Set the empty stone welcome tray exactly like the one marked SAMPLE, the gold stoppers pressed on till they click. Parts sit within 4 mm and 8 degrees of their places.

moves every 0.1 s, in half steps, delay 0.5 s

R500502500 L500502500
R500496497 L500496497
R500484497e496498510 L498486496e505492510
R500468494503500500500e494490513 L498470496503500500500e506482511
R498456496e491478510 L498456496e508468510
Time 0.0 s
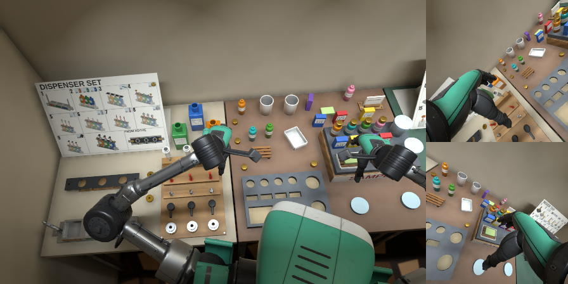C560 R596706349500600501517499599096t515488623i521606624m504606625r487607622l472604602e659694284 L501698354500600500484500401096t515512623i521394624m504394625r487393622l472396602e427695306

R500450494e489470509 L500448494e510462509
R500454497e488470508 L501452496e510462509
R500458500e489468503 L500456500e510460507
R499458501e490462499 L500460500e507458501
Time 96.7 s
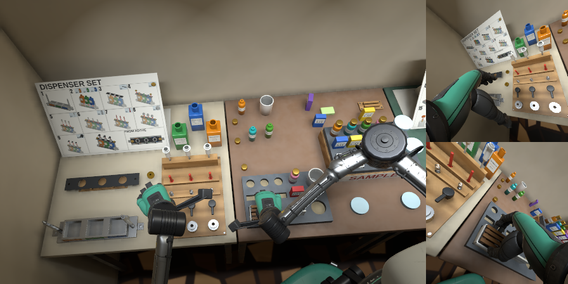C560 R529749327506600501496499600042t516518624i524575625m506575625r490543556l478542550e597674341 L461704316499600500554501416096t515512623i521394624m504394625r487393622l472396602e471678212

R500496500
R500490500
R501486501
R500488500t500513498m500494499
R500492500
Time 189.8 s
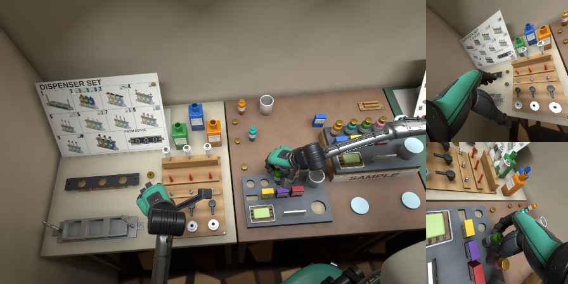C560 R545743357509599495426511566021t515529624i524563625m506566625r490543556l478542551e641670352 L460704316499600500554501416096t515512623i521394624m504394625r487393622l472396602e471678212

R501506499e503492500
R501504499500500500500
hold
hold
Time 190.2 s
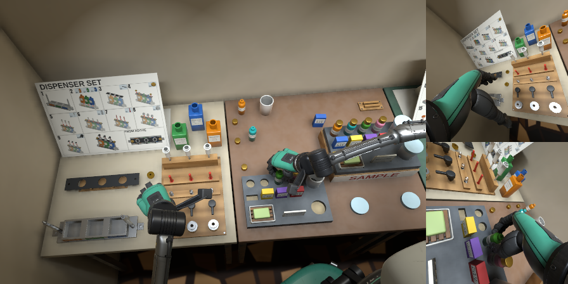C560 R546745356503600500425502566021t515529624i524563625m506566625r490543556l478542551e644672352 L461704316499600500554501416096t515512623i521394624m504394625r487393622l472396602e471678212

hold
Rt500506499i499497500m500496499
Rt500502500i500499500m500499500
Rt500499500i500501500m500501500
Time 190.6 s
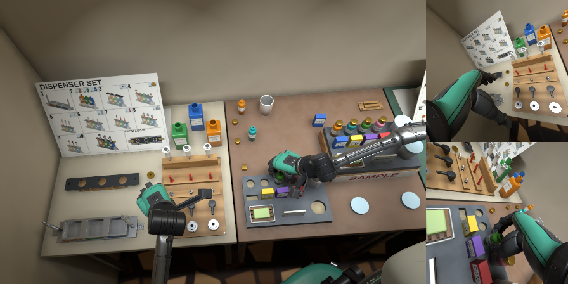C560 R546746356501600502425499566021t515529624i524563625m507566625r490543556l478542551e645672352 L461704316499600500554501416096t515512623i521394624m504394625r487393622l472396602e471678212

Rt500499500i500502500m500502500
Rt500498500i500502500m500502500
Rt500498500i500503500m500502500
Rt500494500i500508500m500506500r500499502l500499501
Rt500492500i500510500m500508500r500499504l500499504
Rm500505500l500499503
Rr500499506l501499505
Ri499501500
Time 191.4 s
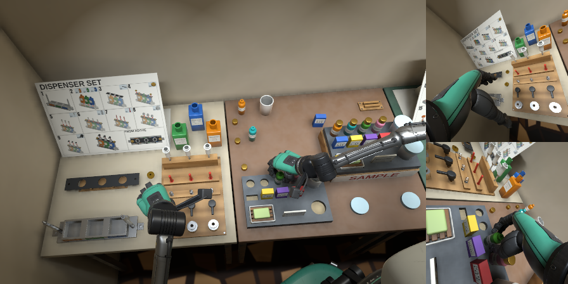C560 R547746356501600502425499566025t515527624i524565626m507568625r490543556l478542551e645672352 L461704316499600500554501416096t515512623i521394624m504394625r487393622l472396602e471678212

Rt500499500r500501503l500500503
Rr500500502l500500502
Rr500500502l500500502
R500500500
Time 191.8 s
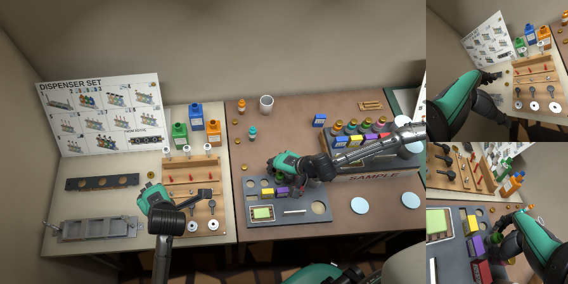C560 R547746356501600502425499566040t515520625i524575626m507576625r490542559l478541554e645672352 L461704316499600500554501416096t515512623i521394624m504394625r487393622l472396602e471678212

R500490500
R500476503r500499501l501499501
R496456510
R490440523
R480432546
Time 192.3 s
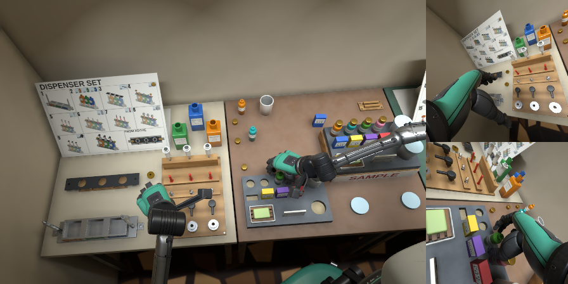C560 R547746356501600502425499566042t515518624i523576626m507576625r490541564l478540558e645672352 L461704316499600500554501416096t515512623i521394624m504394625r487393622l472396602e471678212

R470436570e484466499
R461450589e470472500
R457466599e462482501
R453484603499500501500
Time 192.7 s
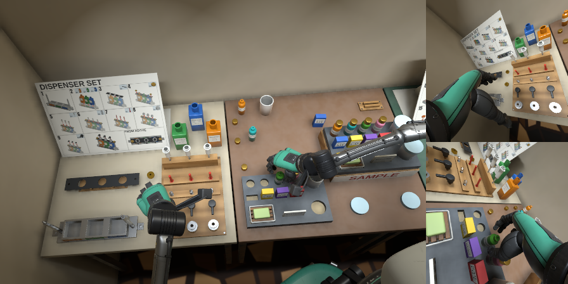C560 R546741357501600502425499566042t515518624i523576626m507575625r490540566l479539560e646670352 L461704316499600500554501416096t515512623i521394624m504394625r487393622l472396602e471678212

R455500604
R455514604
R457528599
R465540581
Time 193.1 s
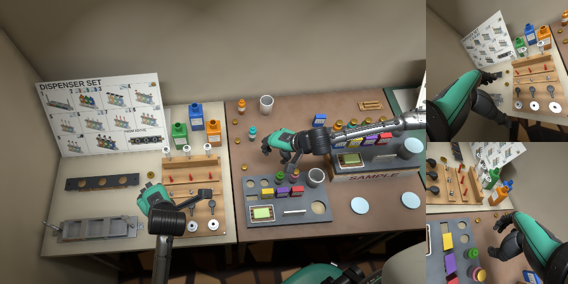C560 R541728369501600502425499566042t515518624i523576626m507575625r490540566l479539560e643665352 L461704316499600500554501416096t515512623i521394624m504394625r487393622l472396602e471678212

R476550557501500501500
R488544532e470518495
R495534512
R500522503
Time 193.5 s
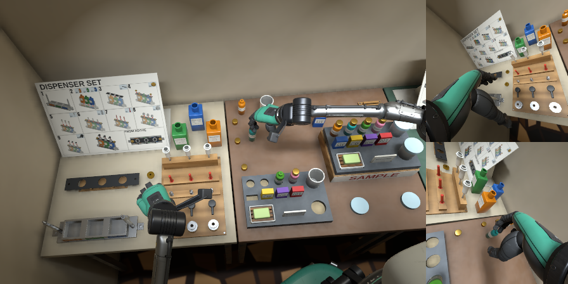C560 R532726390501600501425500566042t515518624i523576626m507575625r490540566l479539560e632667352 L461704316499600500554501416096t515512623i521394624m504394625r487393622l472396602e471678212

R501514499
hold
hold
hold
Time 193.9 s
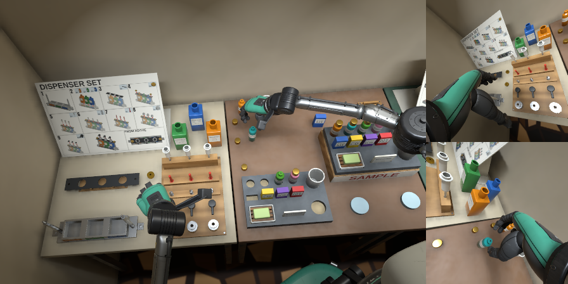C560 R527734403500600500425500566042t515518624i523576626m507575625r490540566l479539560e620673350 L460704316499600500554501416096t515512623i521394624m504394625r487393622l472396602e471678212

hold
hold
R501520501t500503500i500496500m500497500
R503536500499500501500t500504499i500497499m500498499
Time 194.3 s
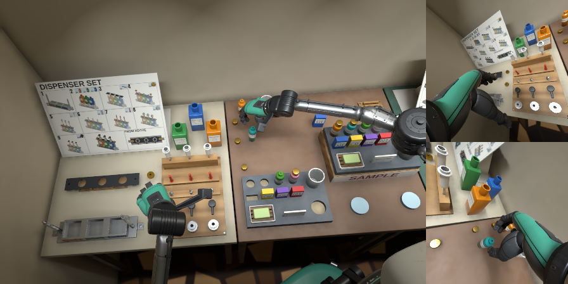C560 R527736403500600501425499566042t515518624i523576626m507575625r490540566l479539560e620674350 L461704316499600500554501416096t515512623i521394624m504394625r487393622l472396602e471678212

R503542500t500502500i500497500m500498500
R501536501t500503500i500498500m500499500
R500530500t501507499i500496499m500497499r500500498l500501498
R499526499t500501500i500499500m500499500r501500500l500501500
R500518500t500498500i500501500r500500501
R500514500r500500501l500500501
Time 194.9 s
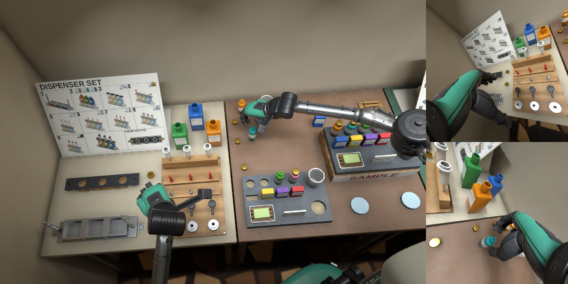C560 R527740403500600501425499566038t515520624i523573626m507574625r490540566l479539560e620676350 L461704316499600500554501416096t515512623i521394624m504394625r487393622l472396602e471678212

hold
hold
hold
Rt500503500i500497500m500498500
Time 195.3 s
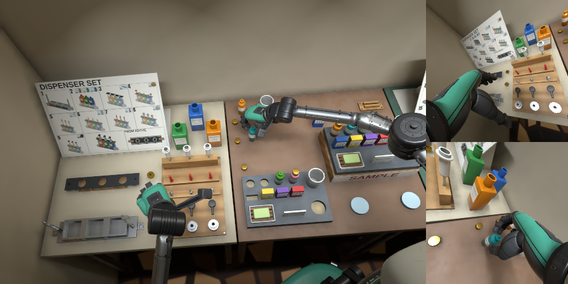C560 R527746403500600501425499566030t516525624i523570625m507571624r490540565l479539559e619679350 L461704316499600500554501416096t515512623i521394624m504394625r487393622l472396602e471678212

Rt500505500i500495500m500496500
Rm500496500
Rt500504500i500495500m500496500
Rt500503500i500495500m500496500
Rt500503500m500496500
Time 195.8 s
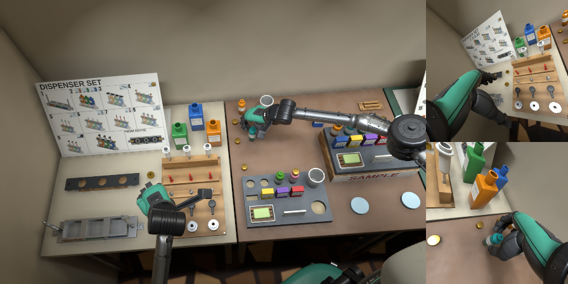C560 R527747403500600501425499566035t515521624i523572625m507572625r490540566l478540560e619680350 L461704316499600500554501416096t515512623i521394624m504394625r487393622l472396602e471678212

Rt500501500i500499500m499500500
Rt500506499i500498499m500498499r500500499l501500499
Rt501511497i499496498m500496498r500500497l501500497
Rt501512497i499495498m500495498
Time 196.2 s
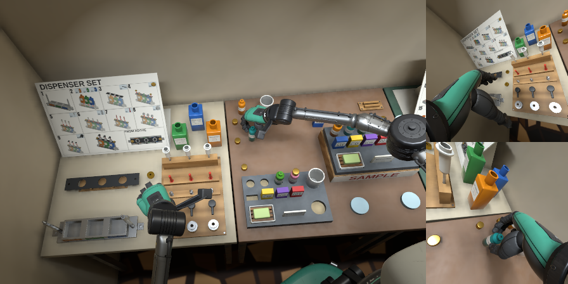C560 R527747403500600501425499566025t515526624i523566625m507567625r490540566l478540560e619680350 L461704316499600500554501416096t515512623i521394624m504394625r487393622l472396602e471678212

Rt501512497i499494499m500493498r500500497
Rr500500497l500500498
Rl500500498
Rr500500497l500500498
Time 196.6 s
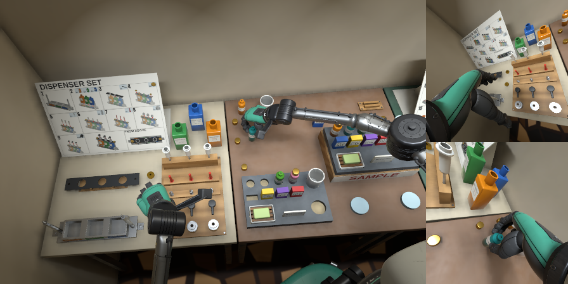C560 R527747403500600501425499566022t515527624i524563625m506566625r490540566l479540559e619680350 L461704316499600500554501416096t515512623i521394624m504394625r487393622l472396602e471678212

R501500499t500512497r500500497l500501498
R501492499
R501480496r500501497l500501498
R503464479499502499500
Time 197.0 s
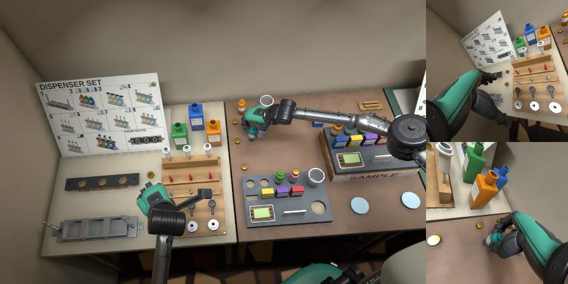C560 R527747403500600501425499566021t516528624i523563625m507566625r490540562l479540556e619680350 L461704316499600500554501416096t515512623i521394624m504394625r487393622l472396602e471678212

R506454457497502497500e525458509
R512454427495500493500r500501499l500501498e533452508
R515460406494500492500e537454506
R515474390493500493500e533464505
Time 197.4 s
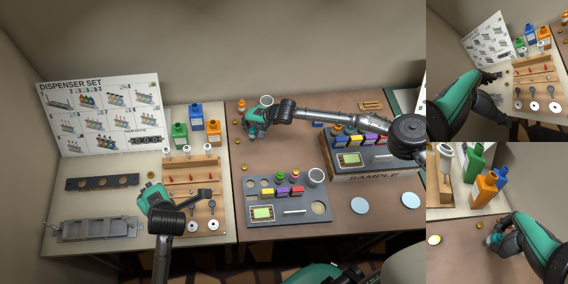C560 R527746403500600501425499566021t515528624i523562625m507566625r490540559l479541553e619680350 L461704316499600500554501416096t515512623i521394624m504394625r487393622l472396602e471678212

R515482387493500493500r499502499e527470503
R516492386491500492500e518476500
R517502389492500490500e508482500
R515512403494500492500e503490500
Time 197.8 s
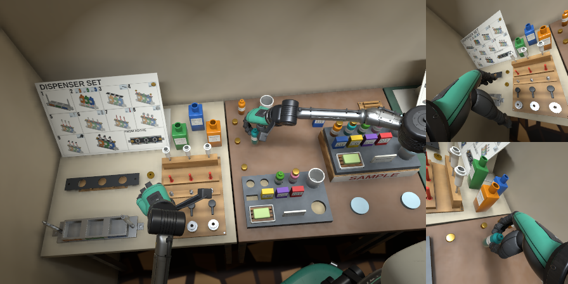C560 R528738392502600499425502567021t515528624i523562625m507566625r490541557l478542551e624673351 L460704316499600500554501416096t515512623i521394624m504394625r487393622l472396602e471678212

R510520423494500495500e500496500
R506524454
R502524477497498497500
R501520493
